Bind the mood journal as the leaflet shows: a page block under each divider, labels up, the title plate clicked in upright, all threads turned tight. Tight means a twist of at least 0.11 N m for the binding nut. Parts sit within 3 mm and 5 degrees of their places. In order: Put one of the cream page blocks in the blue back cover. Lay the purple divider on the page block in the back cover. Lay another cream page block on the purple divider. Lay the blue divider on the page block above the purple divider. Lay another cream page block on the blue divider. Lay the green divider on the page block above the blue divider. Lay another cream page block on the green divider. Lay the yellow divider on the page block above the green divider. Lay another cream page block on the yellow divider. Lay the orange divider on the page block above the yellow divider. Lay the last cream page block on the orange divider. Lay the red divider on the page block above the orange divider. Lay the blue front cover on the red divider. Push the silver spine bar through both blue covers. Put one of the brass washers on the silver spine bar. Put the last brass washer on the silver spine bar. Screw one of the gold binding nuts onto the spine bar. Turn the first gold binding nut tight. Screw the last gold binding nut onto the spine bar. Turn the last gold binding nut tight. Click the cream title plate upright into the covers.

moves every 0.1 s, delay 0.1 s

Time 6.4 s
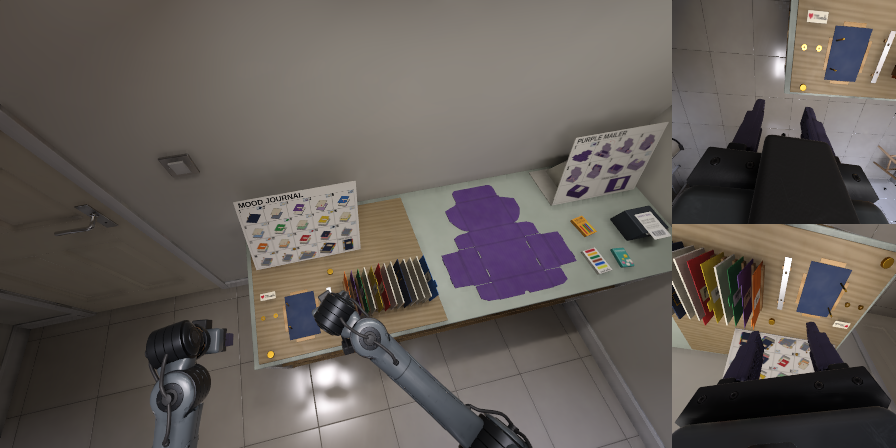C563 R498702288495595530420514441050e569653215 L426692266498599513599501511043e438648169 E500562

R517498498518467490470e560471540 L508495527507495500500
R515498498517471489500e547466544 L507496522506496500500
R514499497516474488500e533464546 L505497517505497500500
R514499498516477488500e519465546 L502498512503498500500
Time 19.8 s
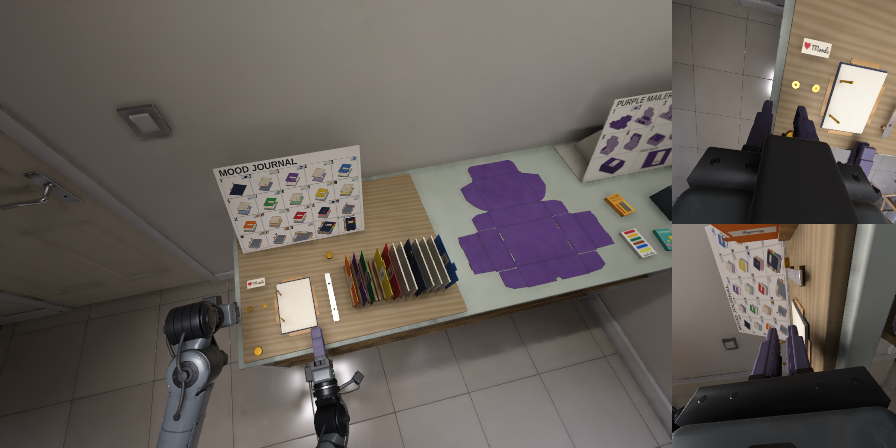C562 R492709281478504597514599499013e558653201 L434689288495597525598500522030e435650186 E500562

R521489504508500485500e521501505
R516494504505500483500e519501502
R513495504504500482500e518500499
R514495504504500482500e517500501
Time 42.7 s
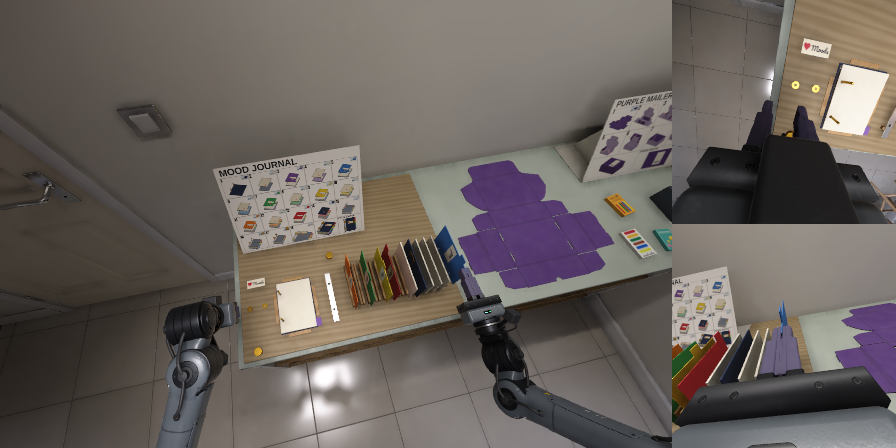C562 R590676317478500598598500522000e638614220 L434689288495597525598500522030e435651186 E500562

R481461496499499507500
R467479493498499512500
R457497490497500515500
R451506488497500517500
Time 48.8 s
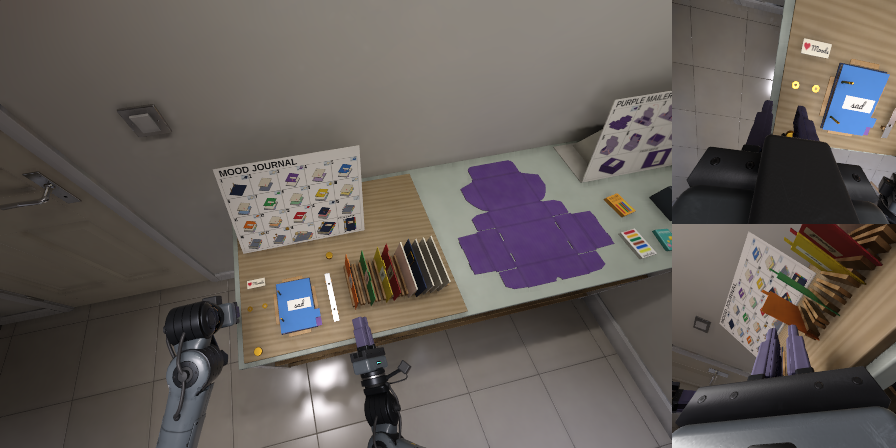C562 R522703289478501598565575514013e586652206 L434690288495597525598500522030e435651186 E500562

R530496508504500482500e524492499
R530495507504500482500
R530495508504500483500
R530495508504500483500
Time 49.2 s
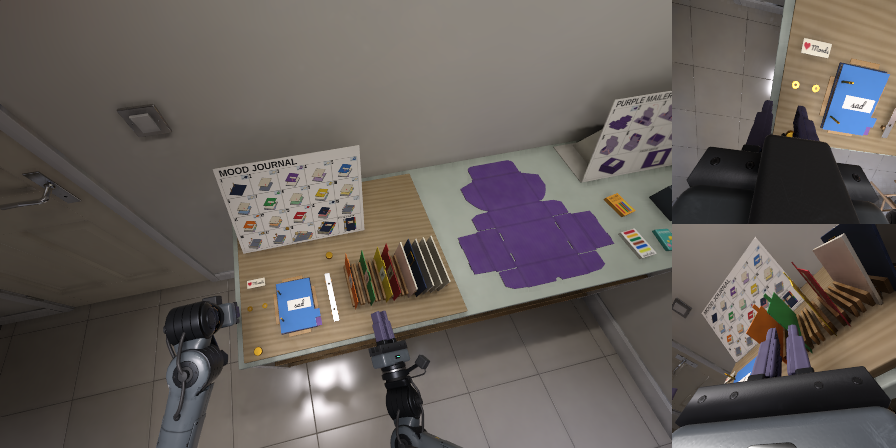C562 R535701292478501598583553518013e597648207 L434690288495597525598500522030e435651186 E500562

R529496508504500483500
R529496508504500483500
R530495508504500483500
R530495508504500483500
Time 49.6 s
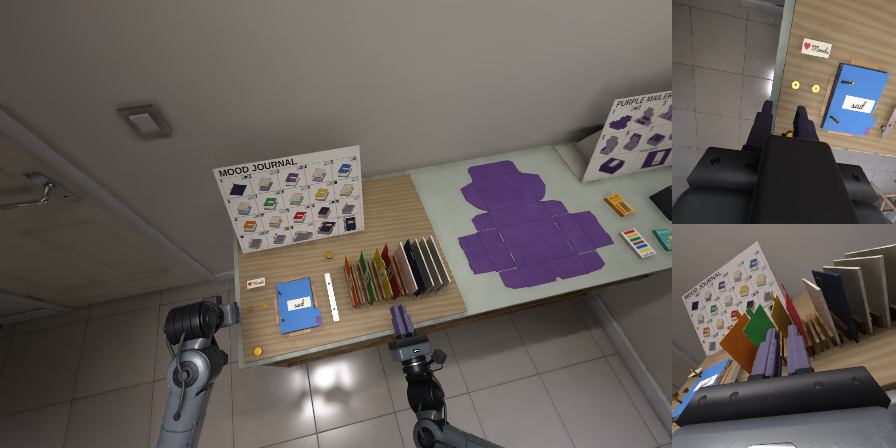C562 R548699296479500598594528521013e607644210 L434690288495597525598500522030e435651186 E500562

R529496508504499483500
R523496511503499486500
R517497515503500489500
R507498518502501494500
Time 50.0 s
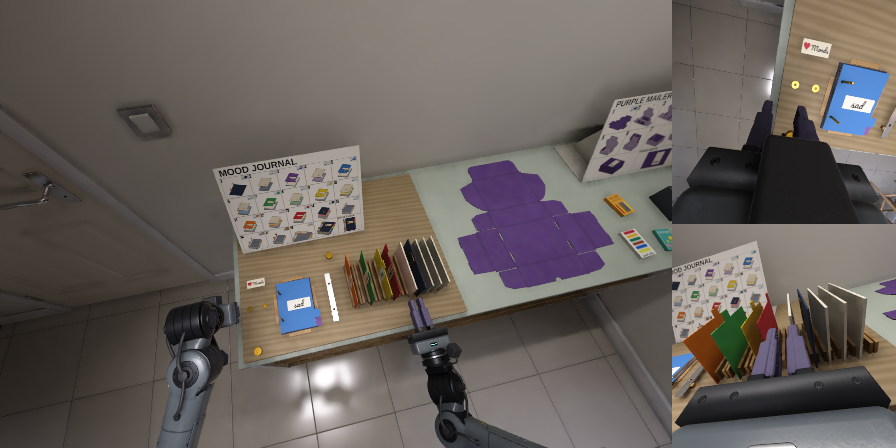C562 R560697301478500597597504522013e615639212 L434690288495597525598500522030e435651186 E500562

R500499519
R497500518500500499500
R497501515
R498500509
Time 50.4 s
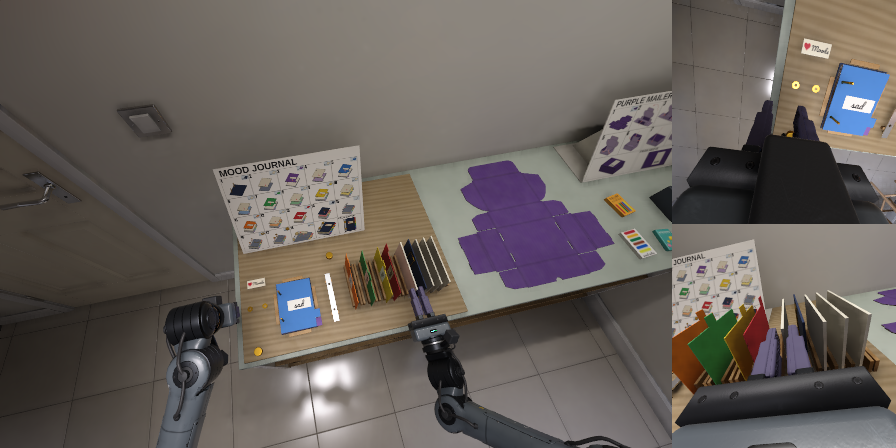C562 R560697309478500598598500522013e614639216 L434690288495597525598500522030e435651186 E500562

hold
hold
hold
R500500500500500500487
hold
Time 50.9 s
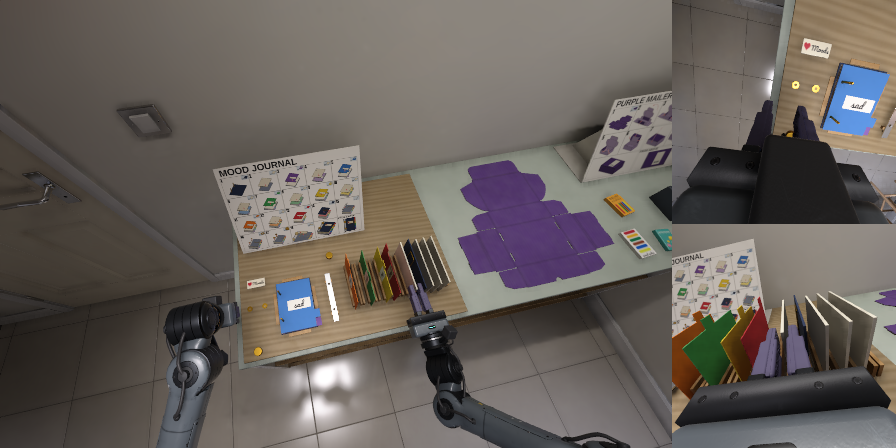C562 R560697310478500598598500522013e614639217 L434690288495597525598500522030e435651186 E500562

hold
hold
hold
hold
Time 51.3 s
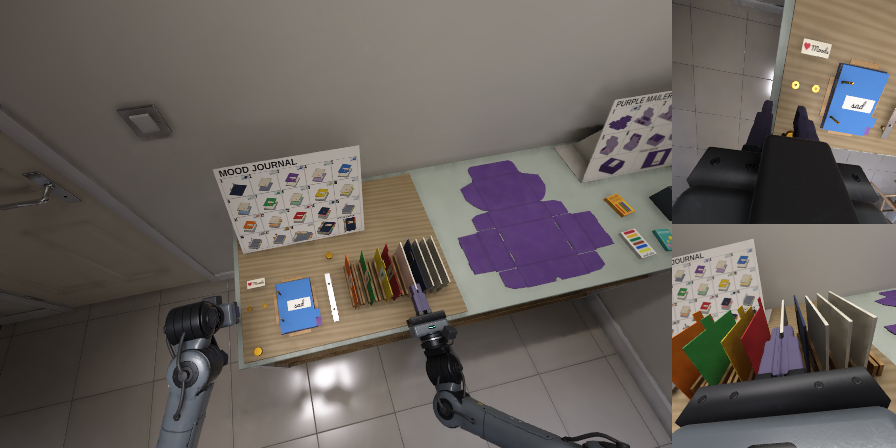C562 R560697310478500598598500522003e614639217 L434690288495597525598500522030e435651186 E500562

R500498500
R500492500
R500483500
R500471500e519485504
R500460500
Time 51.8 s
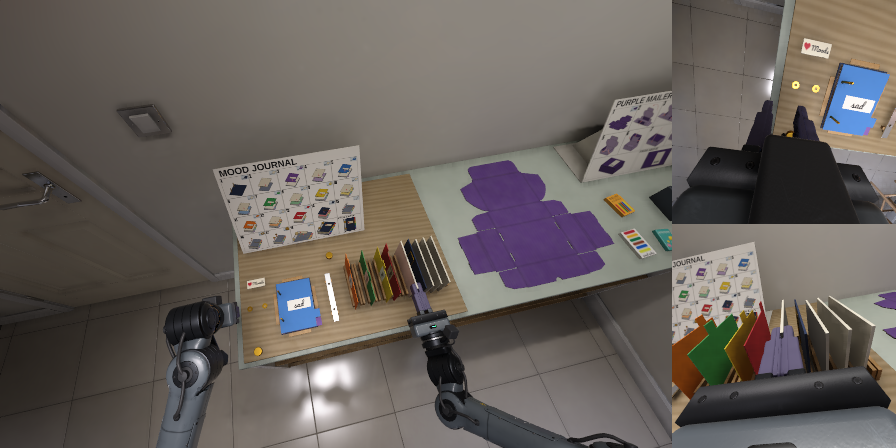C562 R560691310478500598598500522003e619635218 L434690288495597525598500522030e435651186 E500562

R500453501
R499450500500500501500
R494453498500500504500
R488460497500500507500
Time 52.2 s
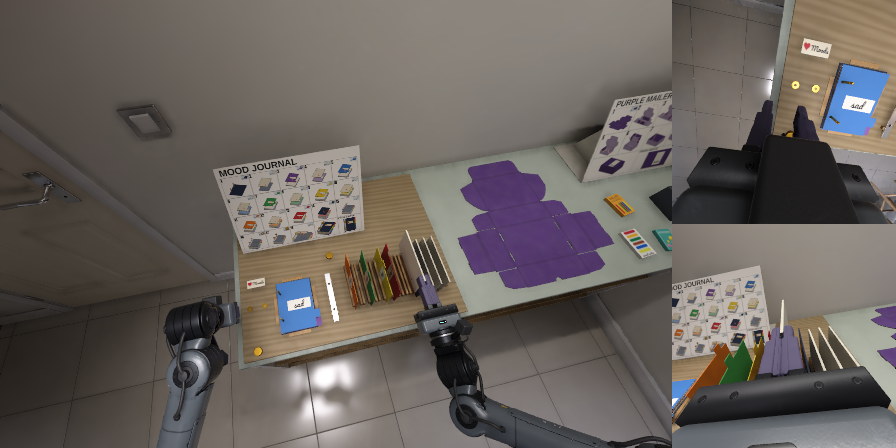C562 R559673310478501598598500522003e627628218 L434690288495597525598500522030e435651186 E500562

R479478495498500512500
R472497493497500516500
R468505492497500517500e480520500
R468506492497499517500e479520500
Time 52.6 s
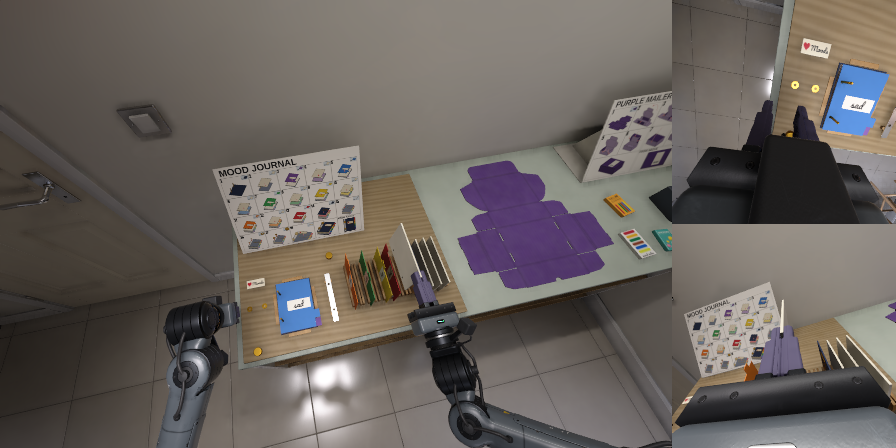C562 R551663308478500598596518521003e627628217 L434690288495597525598500522030e435651186 E500562

R470506493496500517500e479519498
R470506492496500517500
R469506492496500517500
R469506492496500517500
